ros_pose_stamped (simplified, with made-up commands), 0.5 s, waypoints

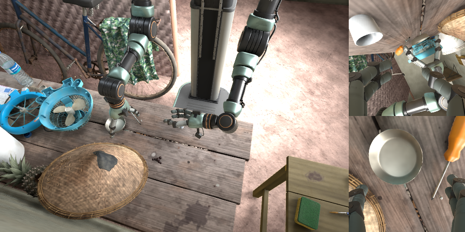R 509 -259 740, 6 -8 -100, -93 35 -8, 126, tips 0 -76 146, 12 74 146, -12 74 147. L 452 -54 781, -3 -96 -27, 86 -16 49, 50, tips 0 34 146, 12 -33 146, -12 -33 147. Camera 856 131 1497, -49 -21 -85, -28 96 -7
right_pose: {position: {x: 0.5092, y: -0.2587, z: 0.7398}, orientation: {x: -0.570, y: 0.821, z: -0.048, w: 0.002}}
right_gripper: {position: 0.1261}
right_thumb: {thumb_x: 0.0000, thumb_y: -0.0755, thumb_z: 0.1455}
right_index: {index_x: 0.0115, index_y: 0.0738, index_z: 0.1464}
right_middle: {middle_x: -0.0115, middle_y: 0.0736, middle_z: 0.1468}
left_pose: {position: {x: 0.4519, y: -0.0542, z: 0.7810}, orientation: {x: 0.698, y: 0.382, z: -0.309, w: 0.521}}
left_gripper: {position: 0.0499}
left_thumb: {thumb_x: 0.0000, thumb_y: 0.0340, thumb_z: 0.1456}
left_index: {index_x: 0.0115, index_y: -0.0328, index_z: 0.1464}
left_middle: {middle_x: -0.0115, middle_y: -0.0333, middle_z: 0.1468}

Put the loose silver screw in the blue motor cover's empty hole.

right_pose: {position: {x: 0.5053, y: -0.2546, z: 0.7554}, orientation: {x: -0.514, y: 0.857, z: -0.043, w: 0.003}}
right_gripper: {position: 0.0977}
right_thumb: {thumb_x: 0.0000, thumb_y: -0.0583, thumb_z: 0.1455}
right_index: {index_x: 0.0115, index_y: 0.0533, index_z: 0.1464}
right_middle: {middle_x: -0.0115, middle_y: 0.0545, middle_z: 0.1468}
left_thumb: {thumb_x: 0.0000, thumb_y: 0.0340, thumb_z: 0.1452}
left_index: {index_x: 0.0115, index_y: -0.0332, index_z: 0.1463}
left_middle: {middle_x: -0.0115, middle_y: -0.0334, middle_z: 0.1460}
